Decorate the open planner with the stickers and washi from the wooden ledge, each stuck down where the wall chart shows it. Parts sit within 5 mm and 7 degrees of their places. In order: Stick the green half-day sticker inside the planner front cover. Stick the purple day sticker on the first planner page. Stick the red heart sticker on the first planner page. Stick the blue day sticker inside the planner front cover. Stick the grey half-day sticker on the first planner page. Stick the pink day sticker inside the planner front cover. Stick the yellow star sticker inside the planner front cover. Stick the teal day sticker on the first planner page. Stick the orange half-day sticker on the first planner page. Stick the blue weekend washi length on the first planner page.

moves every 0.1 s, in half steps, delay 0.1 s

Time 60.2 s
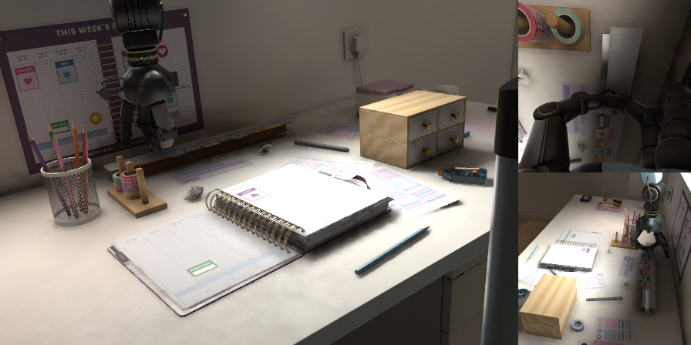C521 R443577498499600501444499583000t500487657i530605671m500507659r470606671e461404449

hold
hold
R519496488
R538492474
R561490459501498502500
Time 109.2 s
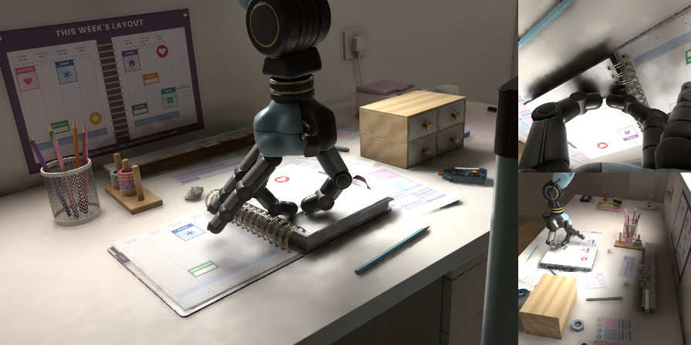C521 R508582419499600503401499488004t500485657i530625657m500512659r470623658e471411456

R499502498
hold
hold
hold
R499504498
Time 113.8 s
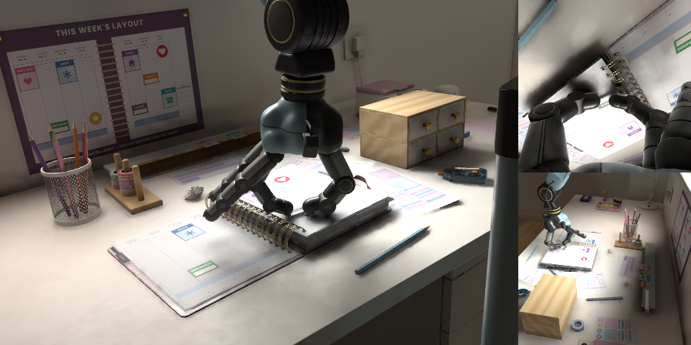C521 R507582419490599504401490506012t500481658i530625657m500517660r470623658e486411464

R505500497
R509500499
R511500498
R510500496
R508500497
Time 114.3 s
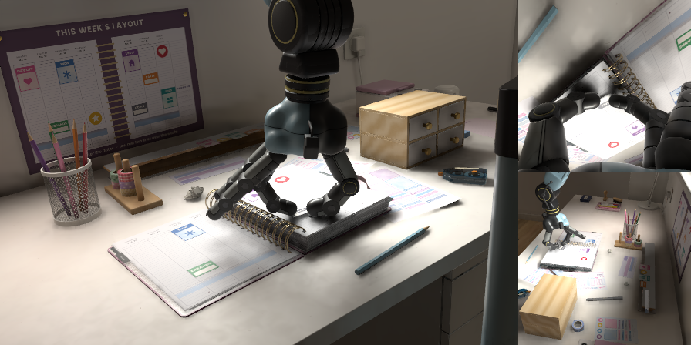C521 R510582418490599504401490507012t500481658i530625657m500517660r470623658e488412465

R506500498
hold
hold
hold
hold
R501498502500492500500
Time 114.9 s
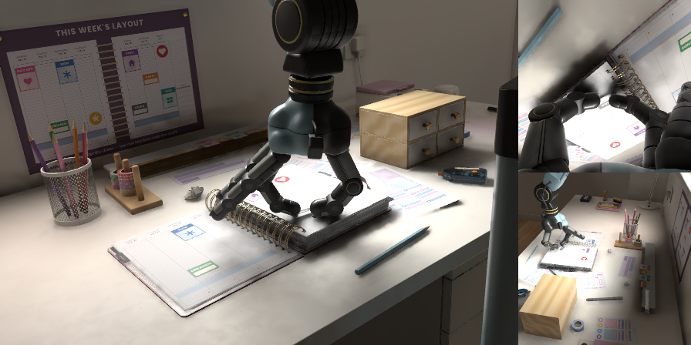C521 R510582418490599504401490507012t500481658i530625657m500517660r470623658e488413465

R503498505500484500500
R504500507500478500500
R504500507500480500500
R498500504500488500500
R492500503
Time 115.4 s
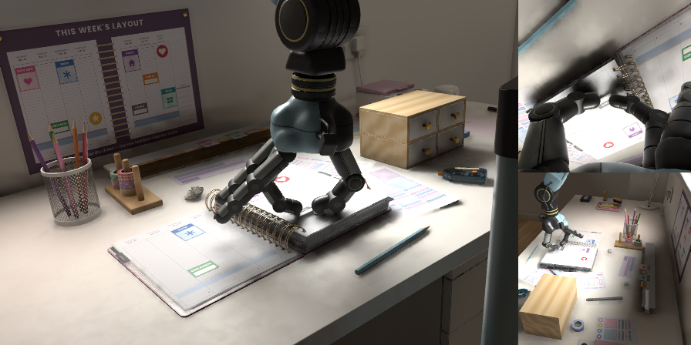C521 R511582419489599502401490492012t500481658i530625657m500517660r470623658e486412464

R492500503
R490500504
R489500502
R489500502
R493500500500502500500
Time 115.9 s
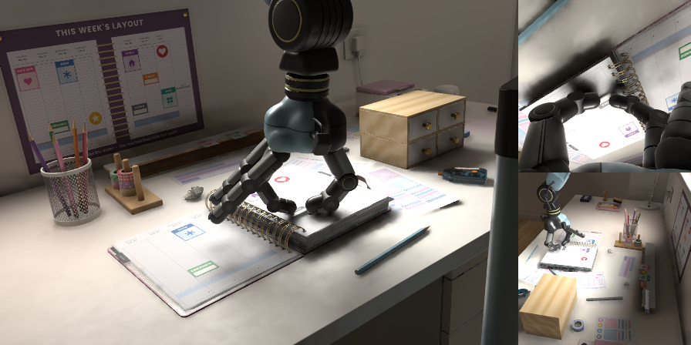C521 R508582420490599503401490492012t500481658i530625657m500517660r470623658e484411463

R496500498500504500500
R501500497500504500500
hold
hold
hold
hold
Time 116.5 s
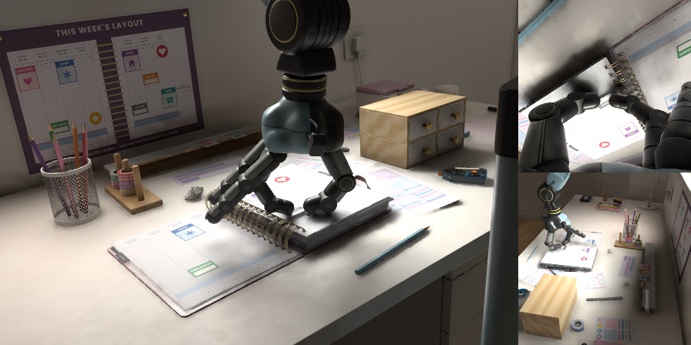C521 R508582420490599503401490494012t500481658i530625657m500517660r470623658e484411463

R498500501498506494500
R496502500498510485500
R494502502496508483500
R496502500496506483500
R500504500
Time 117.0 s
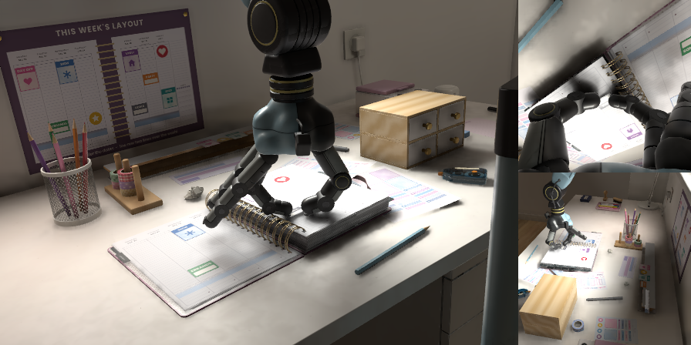C521 R508582420500600501400500500012t500481658i530625657m500516660r470623658e475409458

R500508500
R500510500501500497500
R501512502
Rm500502502
hold
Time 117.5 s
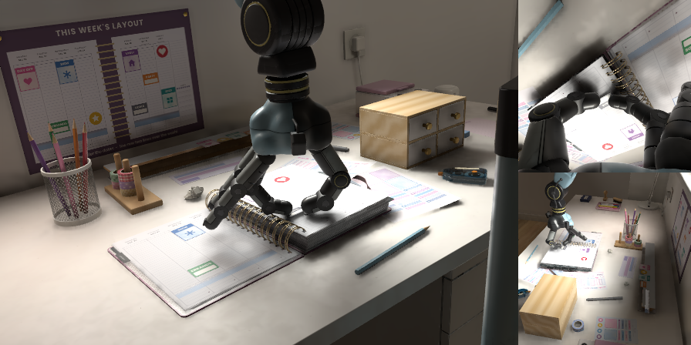C521 R508582420500600501400500500012t500481658i530625657m500516659r470623658e474409458

hold
R500512500
Rm500502503
hold
hold
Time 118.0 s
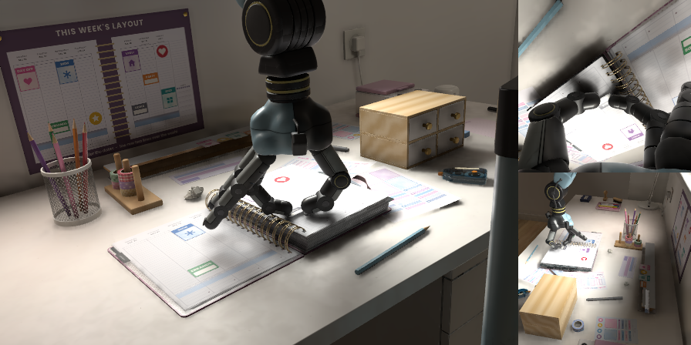C521 R508582420500600501400500500012t500481658i530625657m500516659r470623658e475409458

R502506499500500500500m500502504
R502500499499500506500t500502500m500501502r500501499
R503498501500500504500t500504500m500497501
Rt500502499i500498502m500496498e510498505
Rt500502499i500495504m500496497r500498501
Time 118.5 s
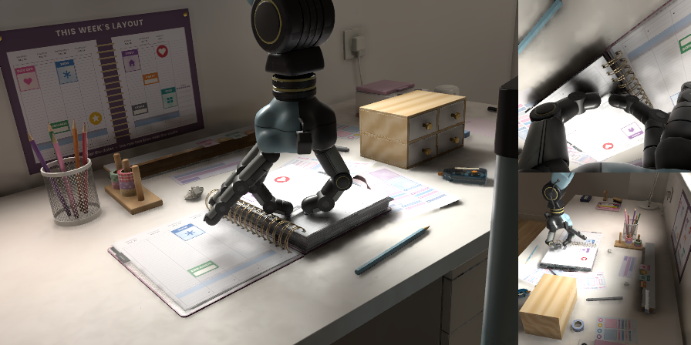C521 R508582420496600501400496500008t500483658i530625657m500514661r470622659e480409461

R502500499t500501500i500500499m500498499r500502498
Ri500501499m500498500
R504500500t500501500i500498501m500498500r500503498
Ri500495504m500497499r500499500
R504500500t500501499i500493506r500498502
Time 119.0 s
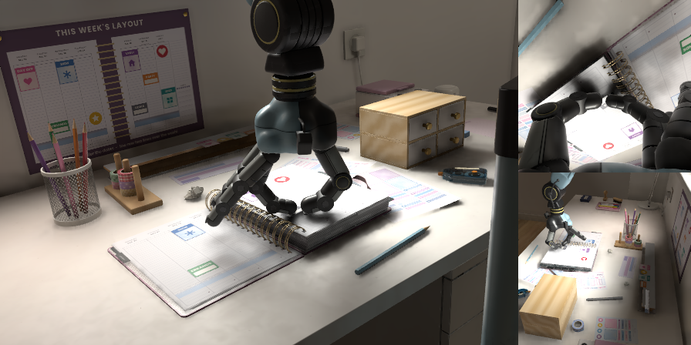C521 R508582420497600501400497500004t500484658i530621660m500511659r470621661e480409461

R502502499498500494500i500495504r500496503
R500504500498500489500i500495504r500493505
R496504500i500495503m500501500r500496503
R498504501t500500501i500509493m500503501r500508493
R503506501499500498500i500510492
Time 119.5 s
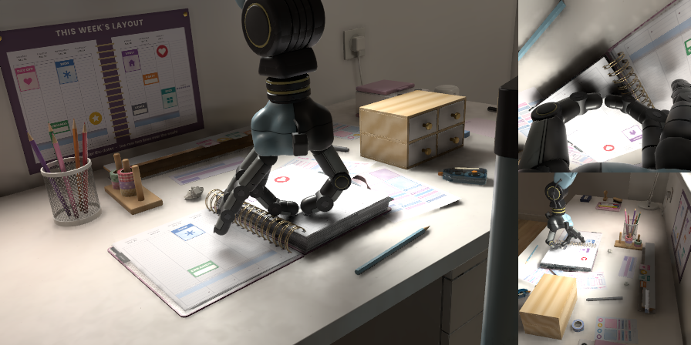C521 R509583420501600500400501500002t500485657i530619662m500511659r470619662e476409459

Rm500503502
R497506499m500503502
Rm500504502
Rm500505503
hold
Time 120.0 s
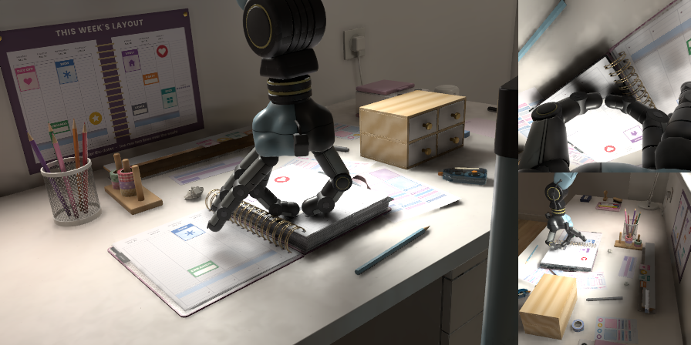C521 R509583420501600500400501501002t500485658i530624657m500510659r470624657e476410459

Rm500505503
Rt500501500m500506503
hold
Rm500506503
Rt500498501m500508504
Rt500494501m500513504
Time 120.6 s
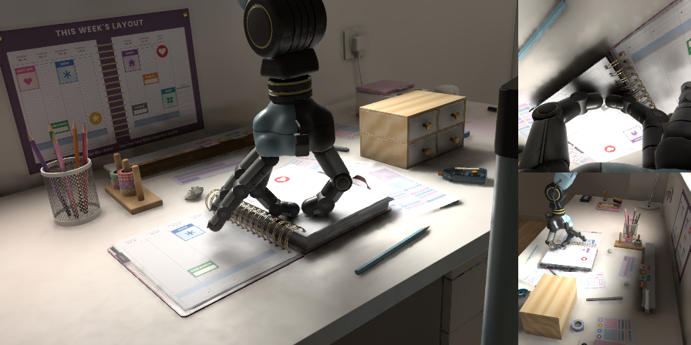C521 R509583420501600500400501501002t500485658i530624657m500511659r470624657e476410459

R499506498t500492501m500515504
Rt500492500m500516503
Rt500493500m500514503
hold
Rm500510504
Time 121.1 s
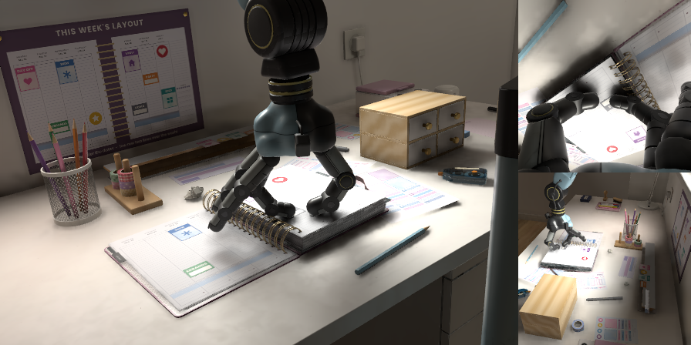C521 R509583420501600500400501501019t500478657i530624657m500520659r470624657e476410459

R498504501t500501500m500507502
R501504502t500505499i500497502m500498500r500497502
R503504501t500508498i500493506m500493498r500493506
R504504500t500508498i500492506m500490497r500493506
R504504500i500492506r500492506
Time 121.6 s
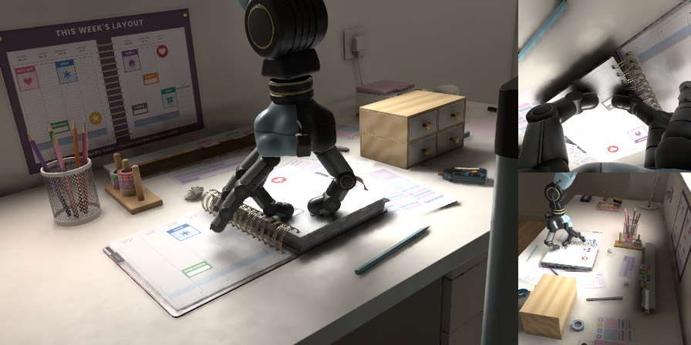C521 R509583420501600500400501500013t500481656i530620660m500518658r470622659e476410459

Ri500492506
R503502501t500495502i500507495m500505503r500502498
Ri500508494m500506504r500504497
Ri500510492r500504497
Rt500495502m500504502
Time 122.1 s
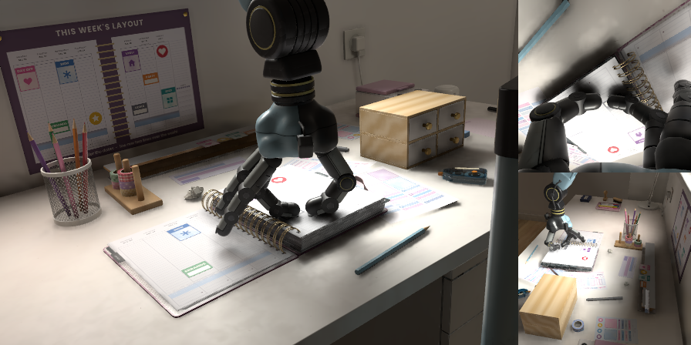C521 R510583420502600500400502500010t500482656i530621660m500515658r470625657e476410459

Rt500496502m500504502
Rm500505503r500499501
R500502500t500497502
R500496500504500502500t500497502m500505503
R500490500505498504500t500498502m500505503
R499490506504488502500t500500501
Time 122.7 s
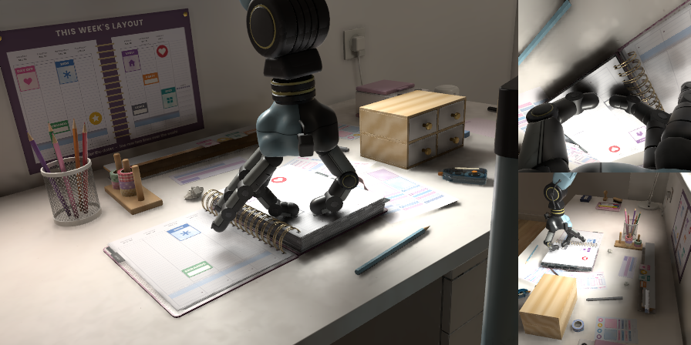C521 R510583420501600502400501500018t500478658i530624657m500519661r470625657e476410459

R499496513502476499500t500501500m500499500
R496500519502470496500t500502499m500498499
R497502518501470494500
R499508510501482497500m500498499
R500514504
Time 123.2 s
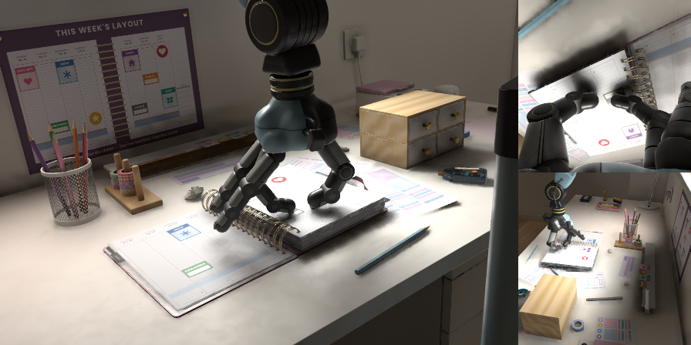C521 R510582423502600503402503479017t500479658i530625657m500520661r470625657e468410455

R501510502500500500500
R500506500
hold
hold
Rm500501502
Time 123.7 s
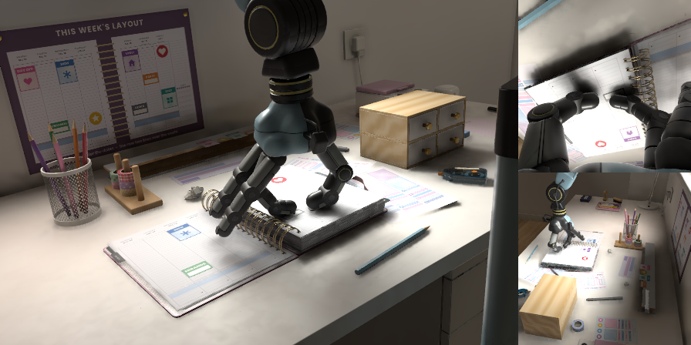C521 R510583423502600503403502478015t500479658i530625657m500518659r470625657e468411455

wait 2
R495490515497502499500
R487474532494506499500t500498501m500504503
R476468558496518500500t500497500m500504501
R465470579497528502500m500502499
R457476596499536503500
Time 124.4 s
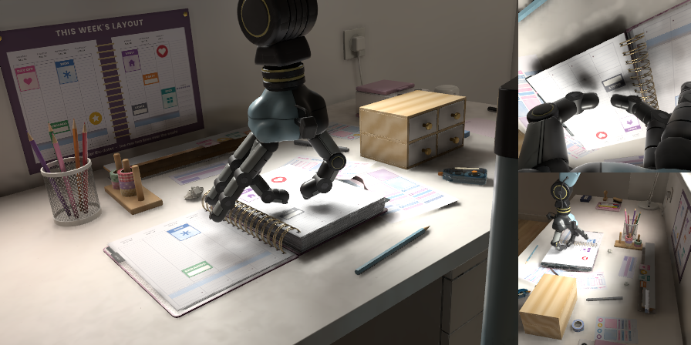C521 R506578432502600501401502486020t500478658i530625657m500521661r470625657e477399458

R456482602499538503500
R454486603499538503500
R454490603500536504500
R454494603500536504500
R454496603500538504500
